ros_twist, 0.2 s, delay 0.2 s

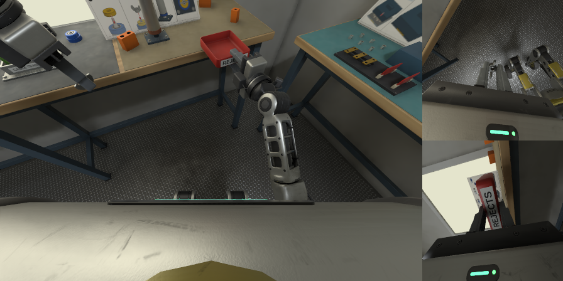R 543 -71 848, 91 42 0, 0 0 -100, 29. L 362 277 910, 14 -9 -99, -58 -81 0, 17. Base. Head 0 62. Camera 104 0 1121, 47 0 -88, 0 -100 0

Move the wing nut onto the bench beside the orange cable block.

right_twist: {linear: {x: 0.173, y: 0.081, z: -0.033}, angular: {x: 0.00, y: 0.00, z: 0.00}}
right_gripper: {position: 0.000}
left_twist: {linear: {x: 0.000, y: 0.000, z: 0.000}, angular: {x: 0.00, y: 0.00, z: 0.00}}
left_gripper: {position: 0.000}
cmd_vel: {linear: {x: 0.000, y: 0.000}, angular: {z: 0.00}}
head: {pan: 0.00, tilt: 0.00}
